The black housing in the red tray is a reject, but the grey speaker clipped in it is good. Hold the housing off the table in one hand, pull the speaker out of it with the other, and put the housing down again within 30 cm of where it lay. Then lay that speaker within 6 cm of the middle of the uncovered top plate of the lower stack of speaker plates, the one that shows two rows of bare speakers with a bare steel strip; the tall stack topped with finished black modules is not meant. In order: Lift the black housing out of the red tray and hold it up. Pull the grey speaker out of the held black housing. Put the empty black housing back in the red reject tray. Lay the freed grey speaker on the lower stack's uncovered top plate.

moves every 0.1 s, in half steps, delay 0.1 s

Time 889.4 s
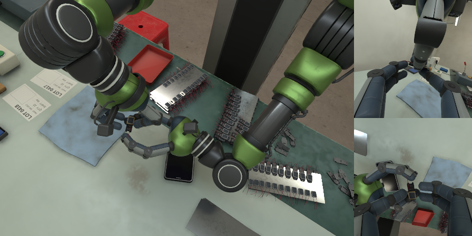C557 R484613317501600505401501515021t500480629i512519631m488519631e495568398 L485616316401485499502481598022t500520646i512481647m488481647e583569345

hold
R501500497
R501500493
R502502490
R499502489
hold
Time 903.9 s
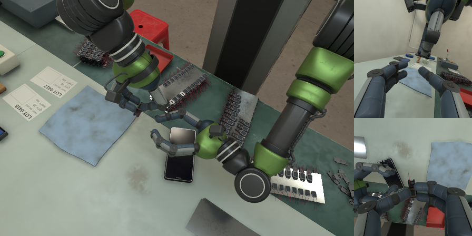C557 R489614329501600495407503537006t500488629i512510630m488512631e502566419 L500620321402492518519486597022t500520646i512481647m488481647e584565343

L459498522503500507500
L457498521503500507500
L460498519
L468498517503500505500
L476496514
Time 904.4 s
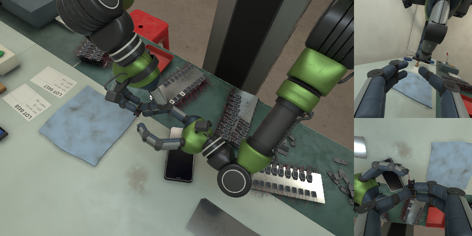C557 R489614329501600495407503537006t500488629i512510630m488512631e502566419 L492620325402487518520484597022t500520646i512481647m488481647e579564340

hold
L494498505
hold
hold
hold
L499496503
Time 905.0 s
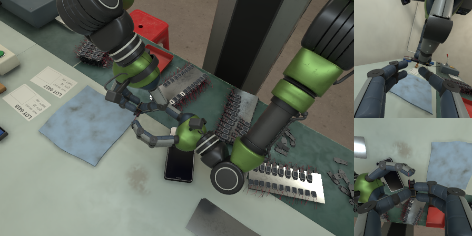C557 R489614329501600495407503537006t500488629i512510630m488512631e502566419 L490620326403486518520484597022t500520646i512481647m488481647e577563339

L499494503
L499490503
L499490503
Ri500499500m500496498
L500494504
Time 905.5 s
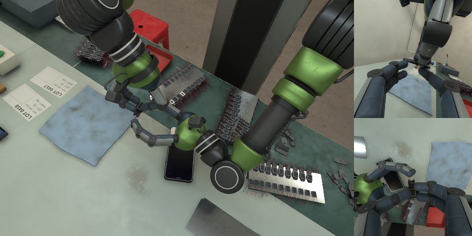C557 R489614329501600495407503537006t500488629i512510630m488512631e502566419 L489619326403486518520484597022t500520646i512481647m488481647e578564340

L502496504
L502496504
L501496502
hold
hold
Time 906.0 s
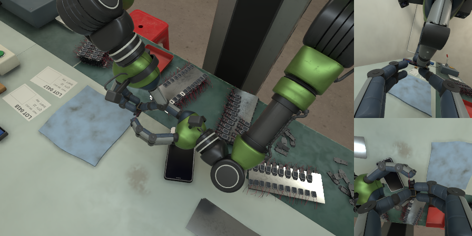C557 R489614329501600495407503537006t500488629i512511631m488512631e502566419 L489618326403486518520484597022t500520646i512481647m488481647e579564341

hold
L501498502498502501500
L501498502496502502500
hold
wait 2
Rt500503498m500497499 Lt500500499
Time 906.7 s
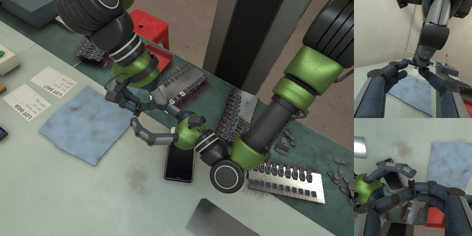C557 R489614329501600495407503537006t500488629i512511631m488512631e502566419 L489618326403486519521486597022t500520646i512481647m488481647e579564341

Rt500501499i500499500m500499499
Rt500499500i500501500m500501500
Rt500497500i500502500m500502500
Rt500496500i500504500m500504500 Lt500500501
Rt500495500i500505500m500505500
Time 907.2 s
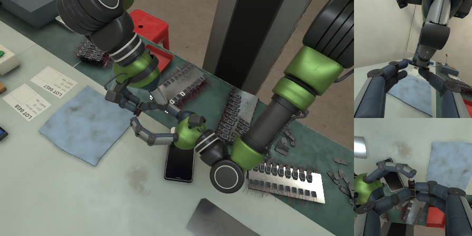C557 R489614329501600495407503537011t500486629i512512631m488514631e502566419 L489618326403486519521486597022t500520645i512481647m488481647e579564341

Rt500495501i500506500m500505500
Rm500503500
hold
hold
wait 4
R501486502
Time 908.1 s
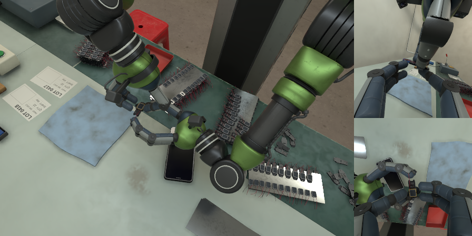C557 R489614329501600495407503537020t500481630i512518631m488519631e502566419 L489618326403486519521486597021t500520646i512481647m488481647e579564341

R501474502500498500500
R499468503496492500500
R500472504494484501500
R500480504492478502500
R500484504492476502500
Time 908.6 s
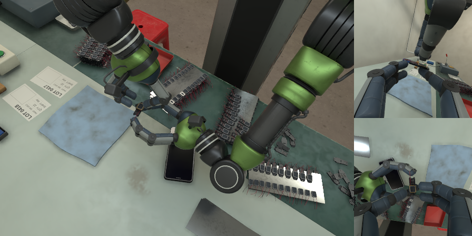C557 R489610329501600493405504530020t500481630i512518631m488519631e502566419 L489618326403486519521486597021t500520646i512481647m488481647e579564341

R502486504489474501500
R502488504489474501500
R502488504489474501500
R500488504490474502500
R500488504490474502500
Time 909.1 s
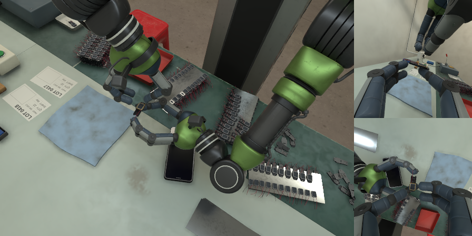C557 R489608330503599486401504513020t500481630i512518631m488519631e502566419 L489618326403486519521486597021t500520646i512481647m488481647e579564341

R501488502489474501500
R501490502491478500500
R501490502492482502500
R501494502494488501500
hold
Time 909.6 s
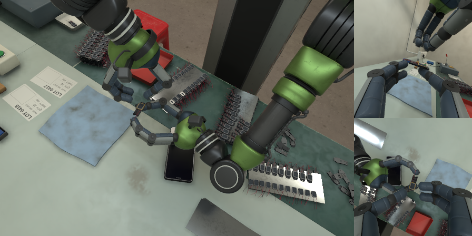C557 R489606330504598481400504498020t500481630i512518631m488519631e502566419 L489618326403486519521486597021t500520646i512481647m488481647e579564341

hold
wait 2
Rt500497503i500502502m500502502
Rt500485512i500514511m500513511
Rt500465517i500534517m500533517
Rt500454512i500543513m500542513
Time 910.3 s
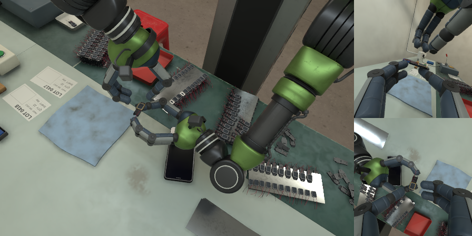C557 R489606330505598480400504497052t500464642i512534643m488533643e502566419 L489618326403486519521486597021t500520646i512481647m488481647e579564341

Rt500462504i500536505m500536505
Rm500521499
Rt500491498i500512498m500513498
hold
hold
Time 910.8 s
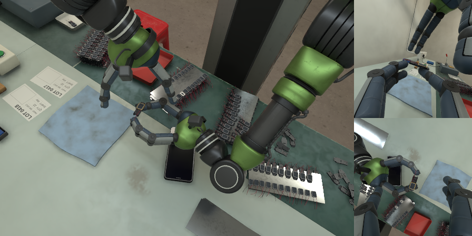C557 R489606330505598480400504497126t500425645i512573647m488574647e502566419 L489618326403486519521486597021t500520646i512481647m488481647e579564341

Rt500508500i500492500m500491500
Rt500512500i500489500m500488500
Rt500512500i500490499m500490499
Rt500511500i500490499m500491499
Rt500511500i500489500m500489500
Rt500511500i500488500m500488500
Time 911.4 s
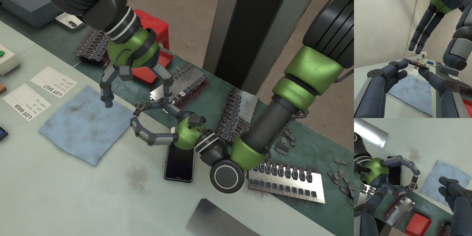C557 R489606330505598480400504497100t500441646i512558647m488558647e502566419 L489618326403486519521486597021t500520646i512481647m488481647e579564341

Rt500511500i500488500m500488500
Rt500511500i500489500m500489500
Rt500511500i500488500m500488500
Rt500511500i500488500m500488500
Rt500512500i500488500m500488500
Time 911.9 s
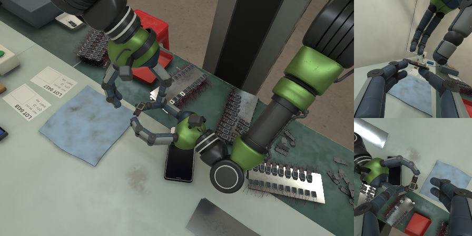C557 R489606330505598480400504497064t500459646i512540647m488540647e502566419 L489618326403486519521486597021t500520646i512481647m488481647e579564341

Rt500512500i500488500m500488500
Rt500512500i500488500m500488500
Rt500513500i500488500m500487500
Rt500513500i500487500m500487500
Rt500505499i500496499m500496499
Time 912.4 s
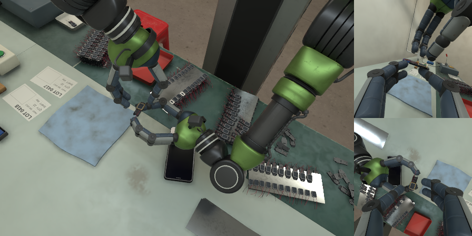C557 R489606330505598480400504497027t500477646i512522647m488522647e502566419 L489618326403486519521486597021t500520646i512481647m488481647e579564341

Rt500514494i500489496m500489496
Rt500504499i500497499m500497499
Rt500512495i500490497m500490497
Rt500518491i500485494m500485494
Rt500498501i500501501m500501501
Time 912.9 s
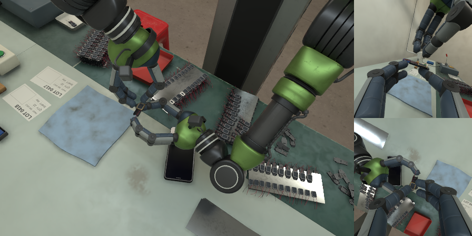C557 R489606330505598480400504497001t500492641i512510644m488510644e502566419 L489618326403486519521486597021t500520646i512481647m488481647e579564341

Rt500489506i500507504m500507504
Ri500508504
Rt500494503
hold
hold
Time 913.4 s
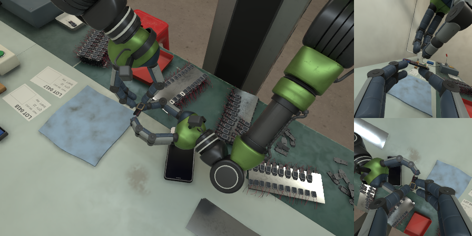C557 R489606330505598480400504497012t500485646i512514646m488514647e502566419 L489618326403486519521486597021t500520646i512481647m488481647e579564341

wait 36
R501502502498496501500
R502506504496492500500
R502510504494488501500
R502514504491486500500
R500514504488484499500
R500514504488484499500
